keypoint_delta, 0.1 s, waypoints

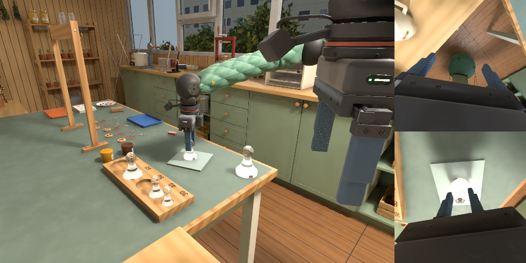R -27 347 756, 0 100 0, 24 0 97, 36. L 161 137 245, 0 100 0, 24 0 97, 110. Camera 406, 0 36 93, 100 1 0

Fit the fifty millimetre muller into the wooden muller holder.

R500500500509500535492500466 L499501500
